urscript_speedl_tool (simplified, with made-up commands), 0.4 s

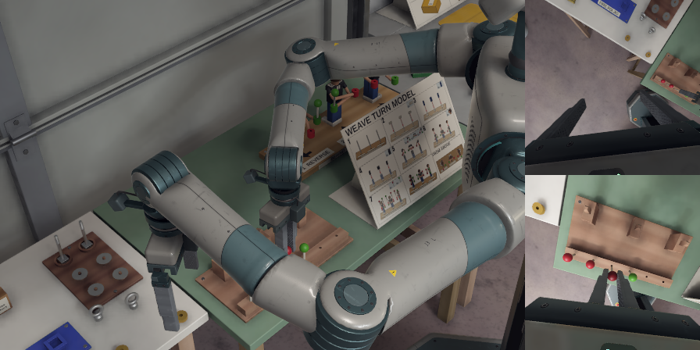R -3 1249 1193, 0 100 0, 61 0 79, 20. L -186 978 841, 0 100 0, 17 0 99, 128. Base. Camera 1357, -3 65 76, 100 5 0

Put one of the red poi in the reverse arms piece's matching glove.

right: speedl(in_tool([0.065, 0.125, -0.168, 0.00, 0.00, 0.00]), a=5)
right: rq_move(231)
left: speedl(in_tool([0.000, -0.001, 0.000, 0.00, 0.00, 0.00]), a=5)
left: rq_move(0)
set_base([0.000, 0.000, 0.000])
